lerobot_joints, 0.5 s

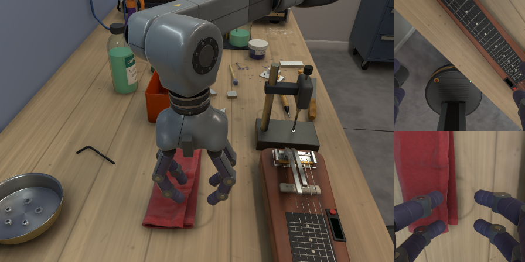R joints 56 65 -56 76 -101 91 53, 629 -437 62, -4 5 -100, -70 71 7, 40, tips 22 -30 176, 22 29 176, -22 29 176, -22 -29 176. L joints 101 20 -89 74 -82 97 -35, 616 -44 274, 0 0 -100, 0 -100 0, 151, tips 22 88 176, 22 -88 176, -22 -88 176, -22 88 176. Torso joints 612. Camera 885 -134 504, -50 -60 -62, -77 64 1
{"right_j1.pos": 56.1, "right_j2.pos": 64.8, "right_j3.pos": -56.4, "right_j4.pos": 76.2, "right_j5.pos": -100.8, "right_j6.pos": 90.9, "right_j7.pos": 53.1, "right_grip.pos": 26, "right_thumb_x.pos": 22.3, "right_thumb_y.pos": -29.7, "right_thumb_z.pos": 176.0, "right_index_x.pos": 22.1, "right_index_y.pos": 29.1, "right_index_z.pos": 175.7, "right_middle_x.pos": -22.1, "right_middle_y.pos": 29.4, "right_middle_z.pos": 176.0, "right_ring_x.pos": -22.1, "right_ring_y.pos": -29.3, "right_ring_z.pos": 175.9, "left_j1.pos": 100.5, "left_j2.pos": 19.6, "left_j3.pos": -89.2, "left_j4.pos": 74.4, "left_j5.pos": -81.5, "left_j6.pos": 96.9, "left_j7.pos": -34.6, "left_grip.pos": 100, "left_thumb_x.pos": 22.1, "left_thumb_y.pos": 87.6, "left_thumb_z.pos": 175.9, "left_index_x.pos": 22.1, "left_index_y.pos": -87.6, "left_index_z.pos": 175.9, "left_middle_x.pos": -22.1, "left_middle_y.pos": -87.6, "left_middle_z.pos": 175.9, "left_ring_x.pos": -22.1, "left_ring_y.pos": 87.6, "left_ring_z.pos": 175.9, "t1.pos": 611.8}

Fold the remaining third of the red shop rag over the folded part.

{"right_j1.pos": 55.9, "right_j2.pos": 67.2, "right_j3.pos": -55.7, "right_j4.pos": 78.9, "right_j5.pos": -99.3, "right_j6.pos": 92.1, "right_j7.pos": 53.7, "right_grip.pos": 29, "right_thumb_x.pos": 22.3, "right_thumb_y.pos": -31.2, "right_thumb_z.pos": 175.9, "right_index_x.pos": 22.1, "right_index_y.pos": 31.5, "right_index_z.pos": 175.7, "right_middle_x.pos": -22.1, "right_middle_y.pos": 31.8, "right_middle_z.pos": 175.9, "right_ring_x.pos": -22.1, "right_ring_y.pos": -31.8, "right_ring_z.pos": 175.8, "left_j1.pos": 100.6, "left_j2.pos": 19.7, "left_j3.pos": -89.2, "left_j4.pos": 74.6, "left_j5.pos": -81.6, "left_j6.pos": 96.9, "left_j7.pos": -34.5, "left_grip.pos": 100, "left_thumb_x.pos": 22.1, "left_thumb_y.pos": 87.6, "left_thumb_z.pos": 175.9, "left_index_x.pos": 22.1, "left_index_y.pos": -87.6, "left_index_z.pos": 175.9, "left_middle_x.pos": -22.1, "left_middle_y.pos": -87.6, "left_middle_z.pos": 175.9, "left_ring_x.pos": -22.1, "left_ring_y.pos": 87.7, "left_ring_z.pos": 175.9, "t1.pos": 611.8}
